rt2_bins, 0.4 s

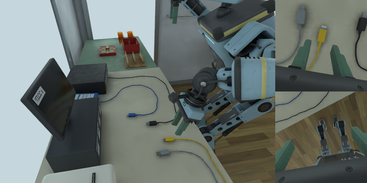R 386 48 370, 0 0 -100, 0 -100 0, 110. L 392 499 75, 33 6 -94, 15 -99 0, 38. Camera 492 940 528, 8 -83 -56, -100 -7 -3

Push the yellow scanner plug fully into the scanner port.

0 128 128 128 128 128 128 0 138 128 99 128 128 128 166
